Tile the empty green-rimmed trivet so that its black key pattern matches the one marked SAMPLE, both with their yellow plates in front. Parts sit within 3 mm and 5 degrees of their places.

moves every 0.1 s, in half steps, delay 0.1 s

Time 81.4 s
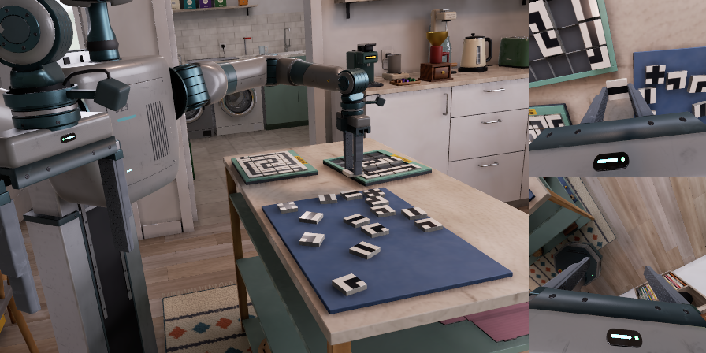C518 R444564370500600500455500411128e363493361 L559612597499600499531500405047e502539654

L526506645500496500500
L523514631502496501500
L520522610
L515526585503496499500
L511526556
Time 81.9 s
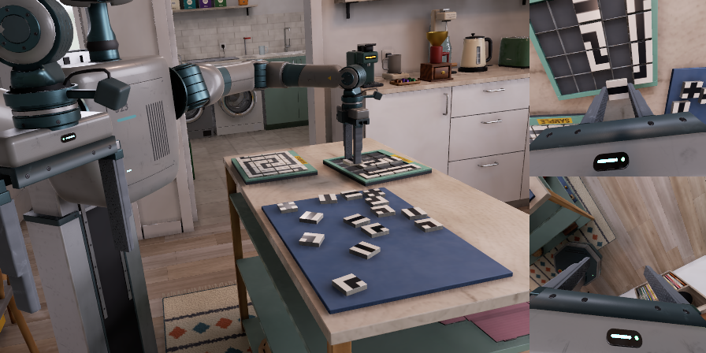C518 R444564370500600500455500411128e363493361 L564613625499600499534499406047e491542659

L508522532
L505514513
L504508505
hold
hold
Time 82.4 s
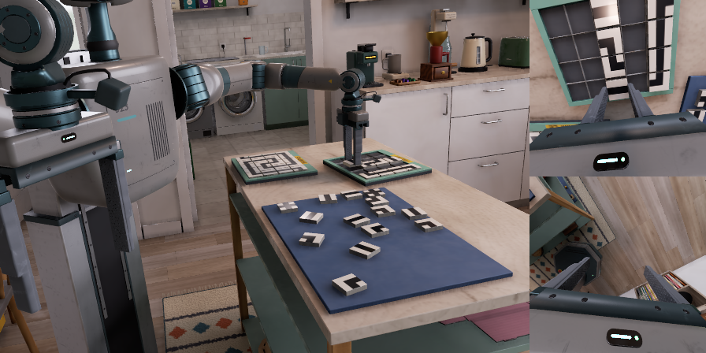C518 R444564370500600500455500411128e363493361 L565616632500600500535500406047e489542660

hold
hold
hold
L501500496
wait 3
L503510499
L503518499
L503524499
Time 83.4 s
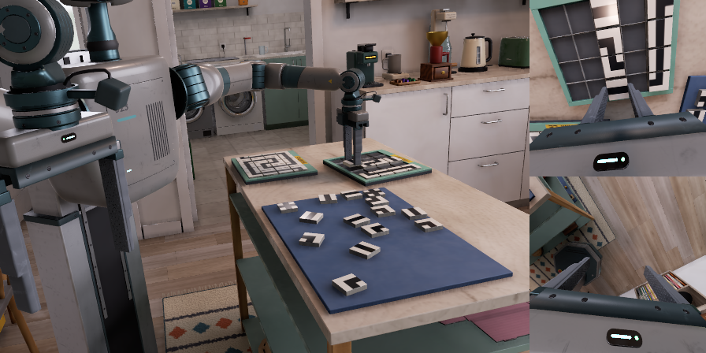C518 R444564370500600500455500411128e363493361 L565616632500600500535500406047e489542660

L503524499
L501520498
L501516498500500500513
hold
L501506498
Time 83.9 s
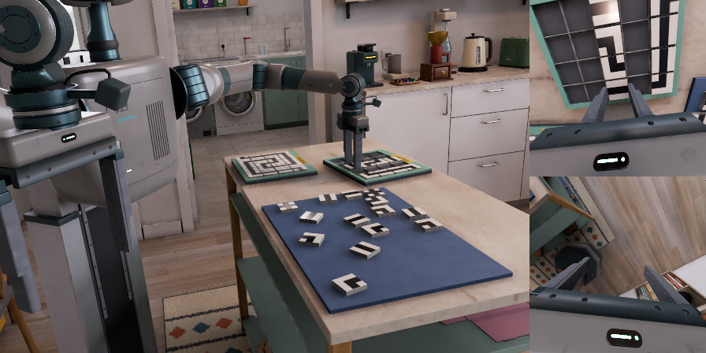C518 R444564370500600500455500411128e363493361 L565620632500600500535500406047e490542660

hold
L501500498
L501488498e474514509
L502474497
L505466482
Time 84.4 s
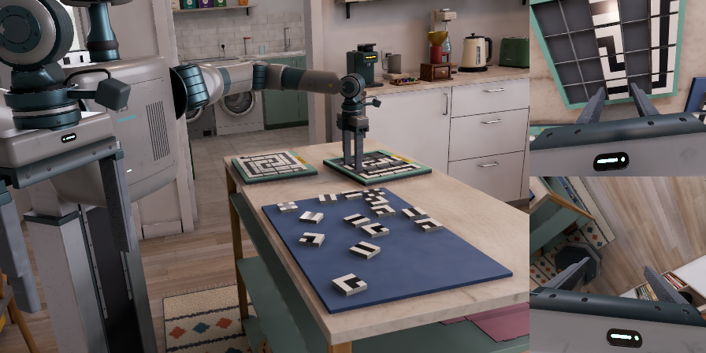C518 R444564370500600500455500411128e363493361 L565619632500600500535500406060e489543660

L510464461
L516468429500502500500
L520476402
L525486380500504500500
L528494365
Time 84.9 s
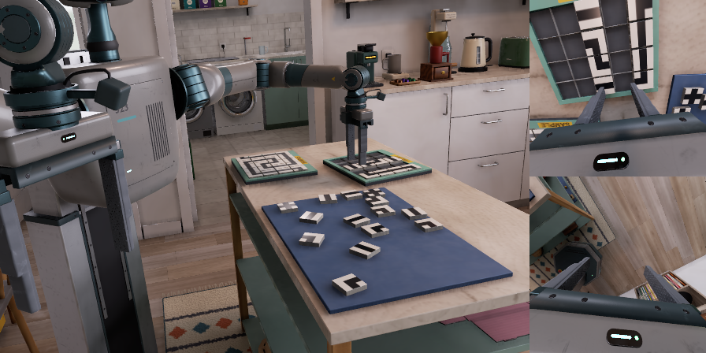C518 R444564370500600500455500411128e363493362 L567613621500600500535500406060e493542658

L529500356500504500500
L529502353
L529502353499504502500
L529502353e578472441
L530502354500504500500e576470438
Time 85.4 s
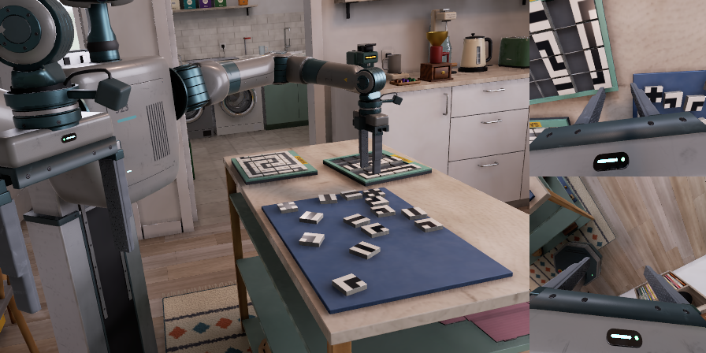C518 R444564370500600500455500411128e363493362 L573612594500600501533501405060e510537649

L530502354498504499500e580472428
L530504354e575472425
L529504353498504499500
L530504354500504500500
L529502353
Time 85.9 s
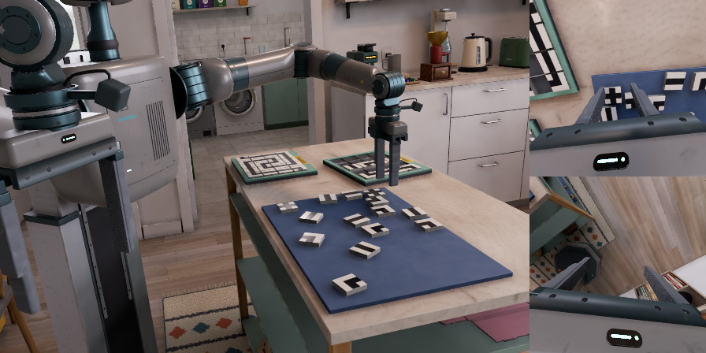C518 R444564370500600500455500411128e363493361 L579612566500600500530500405060e529531632

L530502354500504500500
L530502354
L530504354498504499500
L530506354e550488394
L529510360498504499500e545488390
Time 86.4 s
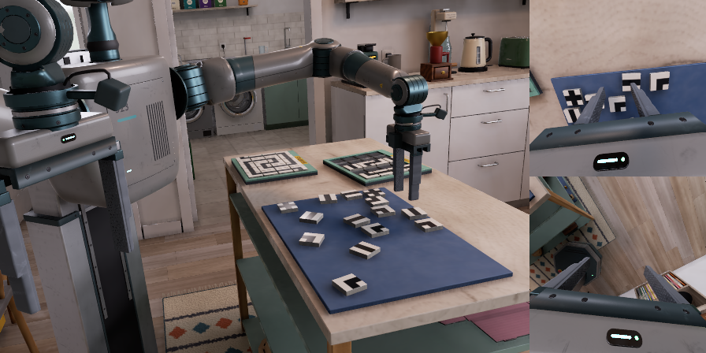C518 R444564370500600500455500411128e363493362 L584612537500600501528501404060e544529609

L527516374
L521522396
L519526419500502500500
L514526447
L510524468
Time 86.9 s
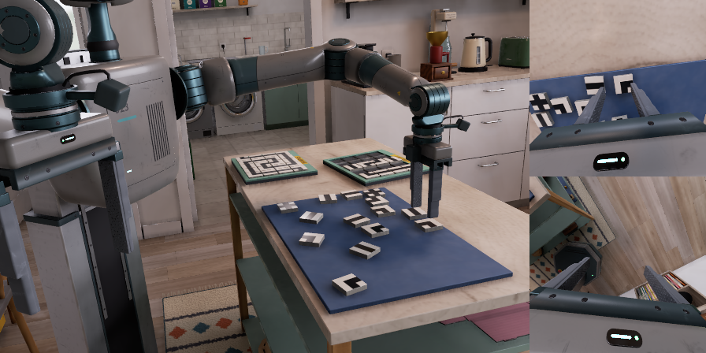C518 R444564370500600500455500411128e362493362 L588615516500600501526501404060e552529588

hold
L504510493
hold
hold
hold
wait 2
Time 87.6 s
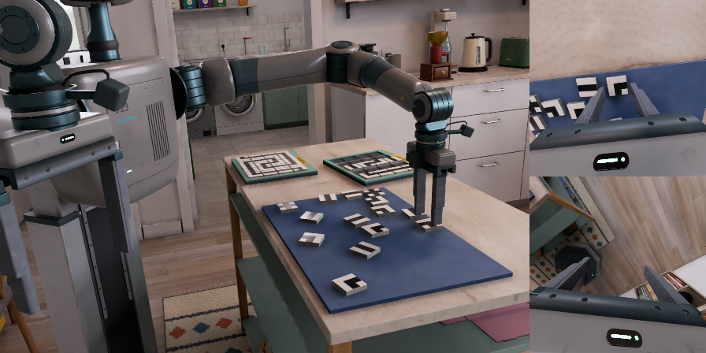C518 R444564370500600500455500411128e362493362 L589617513500600500526500403060e553531583

L505506503
hold
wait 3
L506514499498502499500
L507524500
L507528500
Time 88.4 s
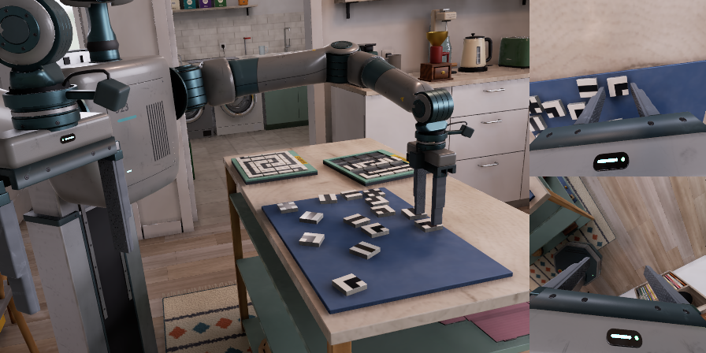C518 R444564370500600500455500411128e362493361 L589618513500600500526500403060e553531584

L506524499
hold
hold
L503506499
L504504501500500500460
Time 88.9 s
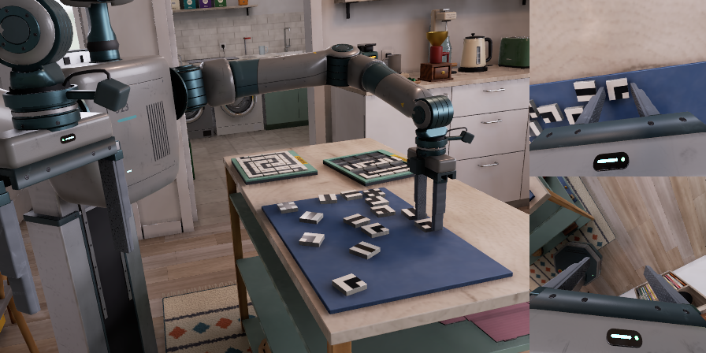C518 R444564370500600500455500411128e362493361 L590621513500600500525500403060e553533584

L504504501500500500460
L504504501500500500460
L503504499500500500490
L503502499500500500490
L503488499499500502490
L503472502499502502500
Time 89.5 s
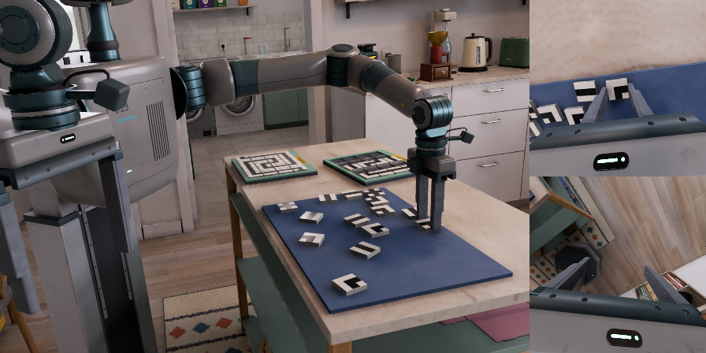C518 R444564370500600500455500411128e362493362 L590621513501600500525500403047e553533584

L507462514500512500500
L512460529502522501500
L519468554502534501500
L525476574502542501500
L531486593500548500500
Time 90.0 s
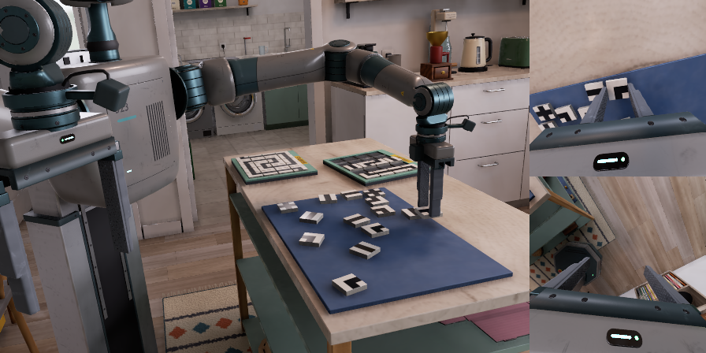C518 R444564370500600500455500411128e362493362 L591614518500600500513500401047e552530587

L533494604500550500500e471490586
L536500611500550500500
L538502612500550500500
L538502612502552501500
L537502614502552501500
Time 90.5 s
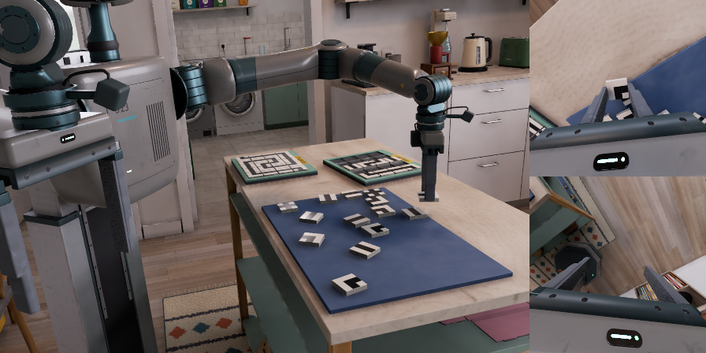C518 R444564370500600500455500411128e362493362 L597612539500600499479499402047e548530601

L537502614502552501500
L537504614500550500500
L537504614500550500500
L537504614500550500500e466496561
L537502614502552501500
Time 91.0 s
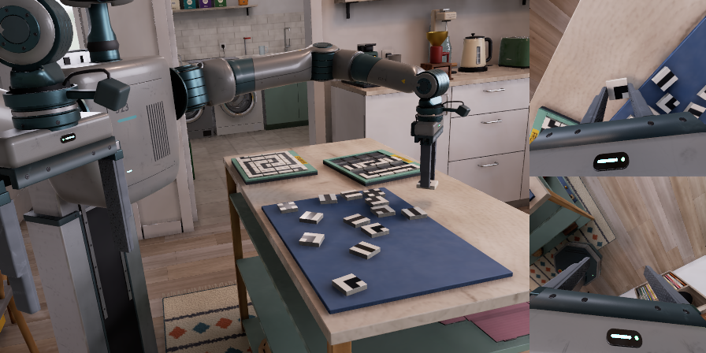C518 R444564370500600500455500411128e362493362 L604612561500600499447499415047e543532612

L537502614502552501500
L537502614500552500500
L536502611501552498500
L534502607501552498500
L531502598501550498500
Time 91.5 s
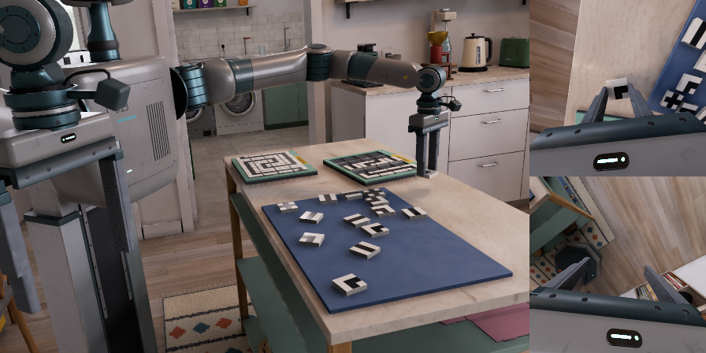C518 R444564370500600500455500411128e362493361 L611612583500600499421499438047e539533618

L527502581502546501500
L521502562502540501500
L516502540502530501500
L510502524
hold
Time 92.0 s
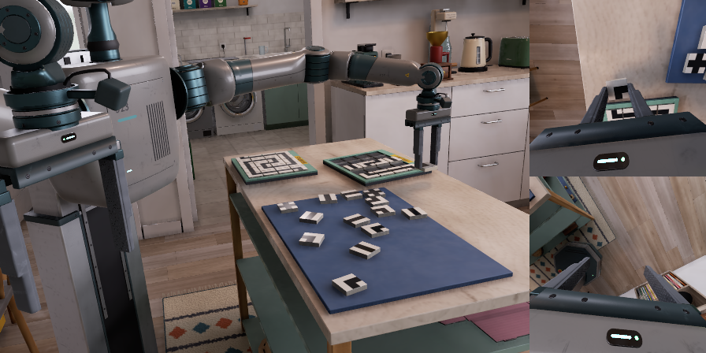C518 R444564370500600500455500411128e362493361 L615612597499600500407499462047e538534620

L505502503501504498500
hold
hold
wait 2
L503502499499500502500
B497503500
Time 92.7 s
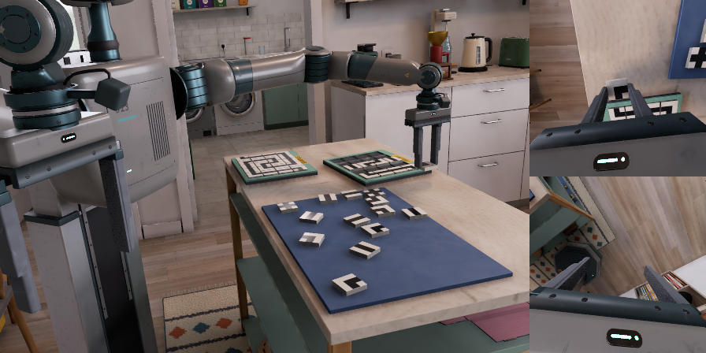C518 R444564370500600500455500411128e362493361 L615612598500600500406500465047e537534621

B490511500
B480523500
B471534500
L501506510 B465541500
B463543500
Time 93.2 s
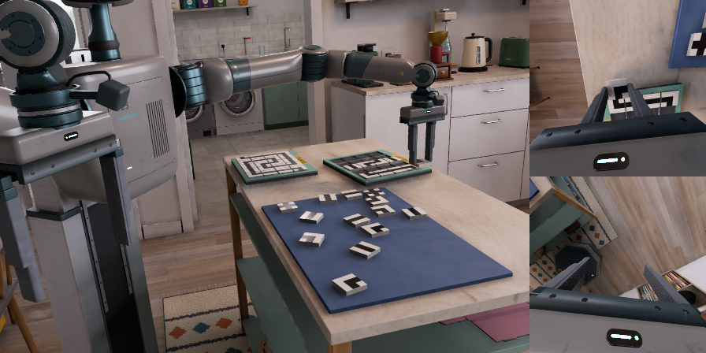C518 R441564380500600501455501411128e359493372 L612611608500600501406500465047e534534632

B465540501
B471533501
B481522500
B491510500
hold
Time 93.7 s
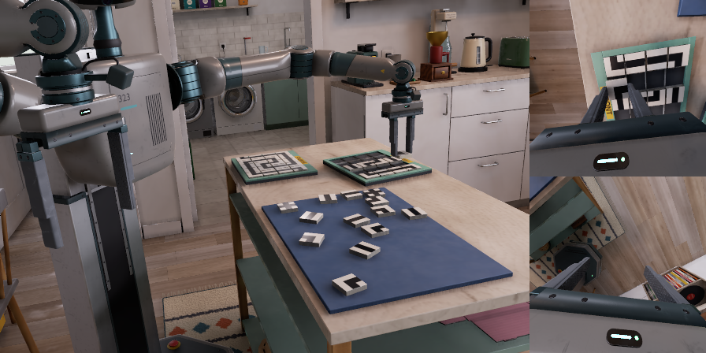C518 R435563407500600499455499411128e354493397 L606612634500600499406499465047e529534656

hold
hold
hold
hold
hold
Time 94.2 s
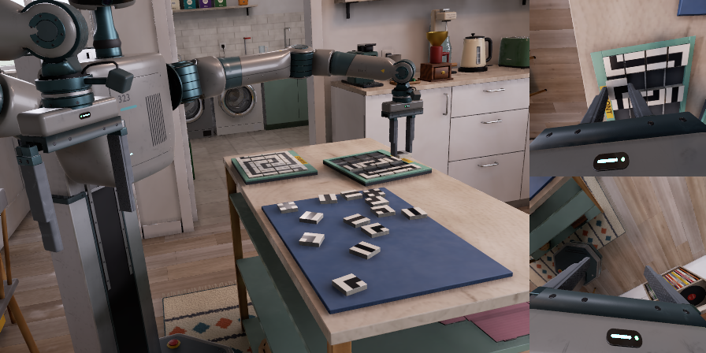C518 R435564406500600500455500411128e354493397 L605612634500600500406500465047e528534657

hold
hold
hold
hold
hold
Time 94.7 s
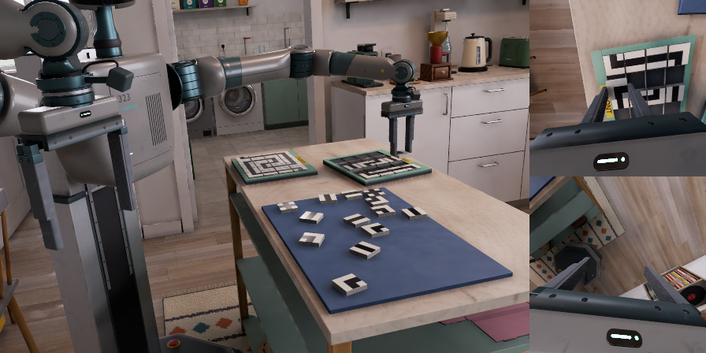C518 R435564406500600500455500411128e354493397 L605612634500600500406499465047e528534657

L502516497
R504504498 L504530493
L504538493
L505538496
L503534499
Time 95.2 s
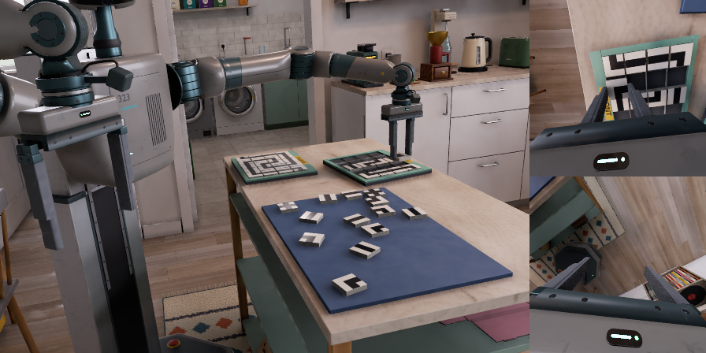C518 R435564406500600500455500411128e354493397 L606615634499600500406499465047e528536656

L503528499501500498500
L503522499
L504516501500500500513
hold
hold
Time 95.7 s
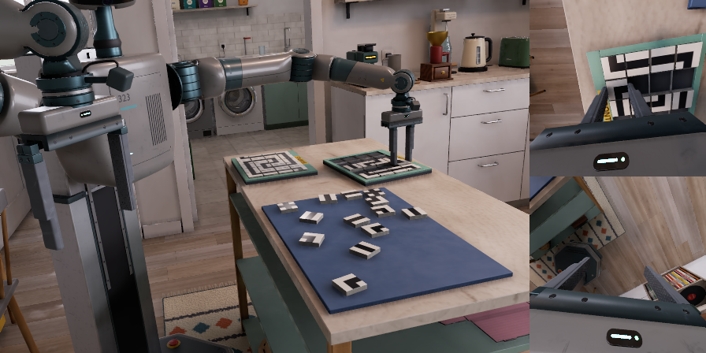C518 R435564406500600500455500411128e354493397 L606620634500600500406500465049e529538656

hold
L503502499
L503490499
L501474496
L496464481500506500500
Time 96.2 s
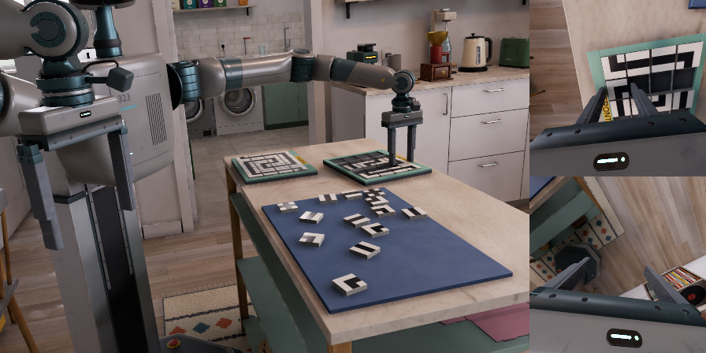C518 R435564406500600500455500411128e354493397 L606620634500600500406500465060e529538656

L486464459500514500500
L473470429500522500500
L463478401500528500500
L453486377500532500500
L446492362500532500500e501480498
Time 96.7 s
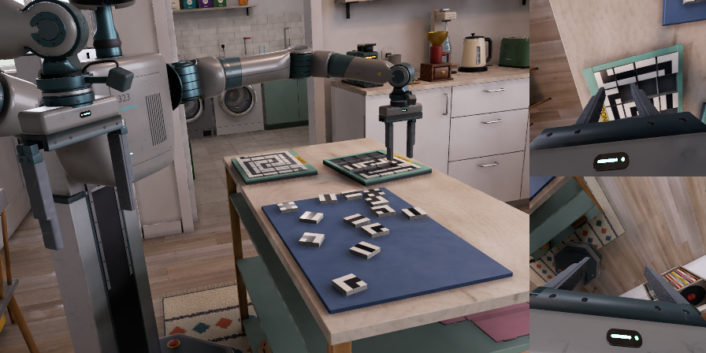C518 R435564406500600500455500411128e354493397 L601613623500600500403500476060e528535657

L442498353500532500500
L441502352501532503500
L439504351501532503500
L439504351499534502500
L439504351499534502500e524484453
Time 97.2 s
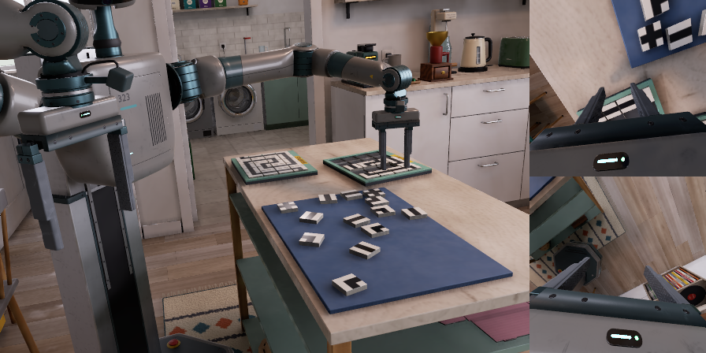C518 R435564406500600500455500411128e354493397 L590612594500600501400500498060e531533651

L441504352499534502500
L442502350499532502500
L440504349499532502500
L440504349499532502500
L439504351499532502500
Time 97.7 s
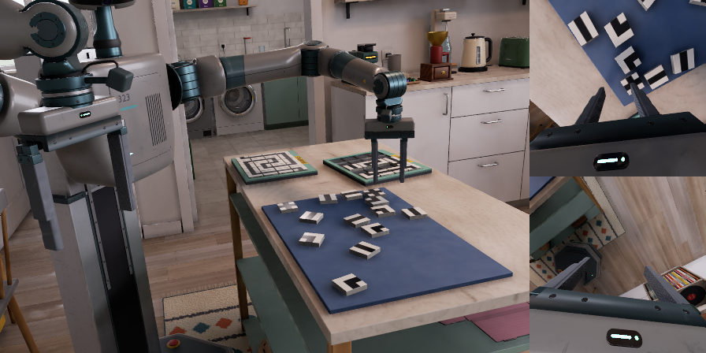C518 R435564406500600500455500411128e354493397 L578612565500600501402500520060e538531637

L441504352499532502500e526486407
L441504352499532502500
L441504352500532500500
L442502350500534500500
L442504350498534499500
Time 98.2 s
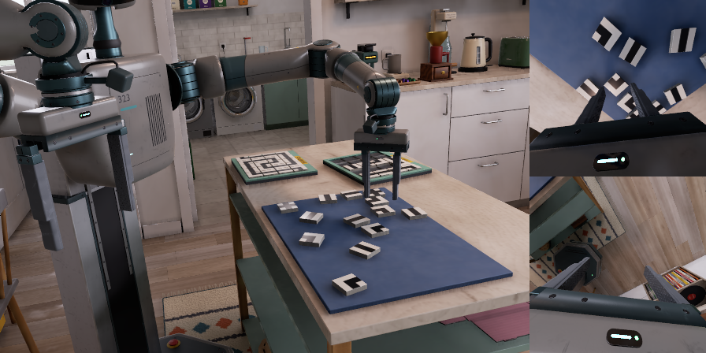C518 R435564406500600500455500411128e354493397 L566612536500600501409500541060e544531616

L442504350497534501500
L441504352497532501500
L441502352499532502500e495494371
L441504352500532500500e488490371
L442504350500532500500
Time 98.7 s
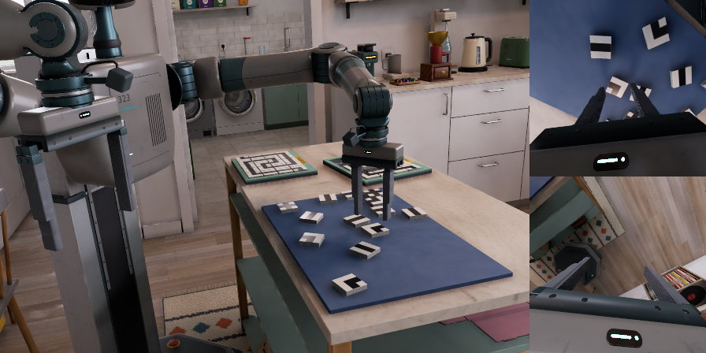C518 R435564406500600500455500411128e354493397 L554612507500600500420500560060e546532591

L442504350498532499500
L442504350498532499500
L441504352498534499500
L441504352498534499500
L445508359498534499500
